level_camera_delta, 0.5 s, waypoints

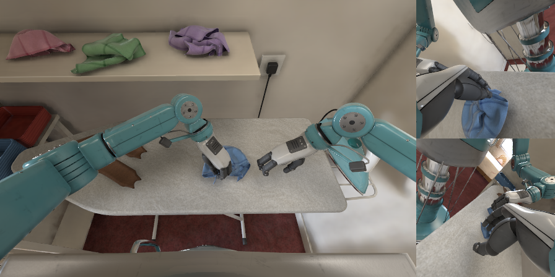R 196 486 235, -1 100 0, -100 0 -7, 44, tips 15 17 124, 21 76 125, 4 76 125. L 22 515 246, 1 100 0, -80 0 60, 0, tips 17 -50 124, 21 -64 125, 5 -56 126. Base. Head 0 54. Camera 1457, 0 81 58, 100 0 0

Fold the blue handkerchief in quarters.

R500500500500500500501t500500500i500500500m500500500 L490419498499493501500t502472485i499517494m500512494
